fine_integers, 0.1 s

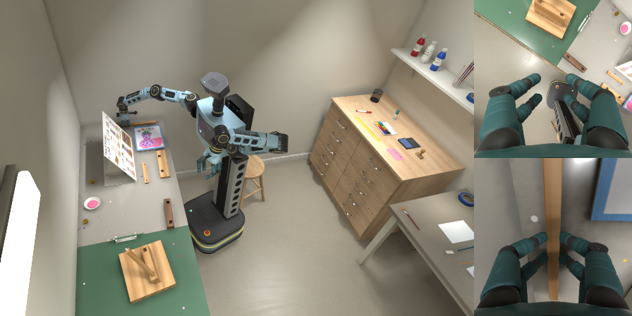R 356 -713 17, -5 -15 -99, 31 94 -16, 13, tips 19 -14 129, 19 15 130, -19 15 130, -19 -14 130. L 340 335 476, 31 0 -95, 26 -96 9, 36, tips 19 26 131, 19 -26 131, -19 -26 131, -19 26 131. Base. Camera 923 1156 1589, -49 -52 -70, -80 59 12
35576,-71274,1743,-4918,-30688,2397,1321,1859,-1430,12909,1857,1510,13038,-1857,1501,13025,-1857,-1437,12966,33991,33467,47606,30309,4156,4783,3556,1868,2608,13082,1857,-2568,13052,-1857,-2568,13147,-1857,2558,13128,0,0,0

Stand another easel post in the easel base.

35573,-71061,3021,-4916,-30679,2394,46,1859,998,11553,1857,-2345,10461,-1857,-2248,10451,-1857,2245,10574,33997,33469,47600,30291,4158,4780,3627,1867,2631,13071,1857,-2680,13052,-1857,-2563,13151,-1857,2558,13133,4,7,3
